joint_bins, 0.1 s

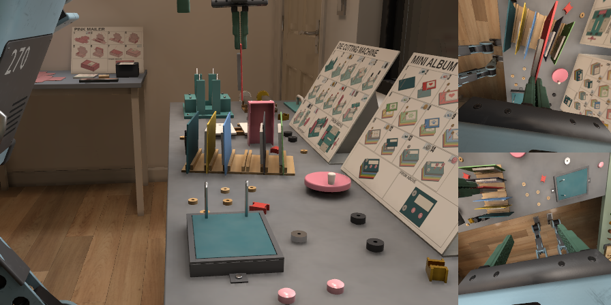R joints 135 4 -79 97 -69 99 -82, 367 56 360, 1 0 -100, -2 -100 0, 90. L joints 144 40 -109 106 -69 81 -35, 483 174 288, 3 -5 -100, 99 -12 4, 2. Torso joints 417. Base. Camera 351 -842 348, 10 96 -27, 99 -11 0

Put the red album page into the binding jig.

128 131 128 131 128 128 132 209 124 125 129 118 143 130 131 0 128 128 128 128
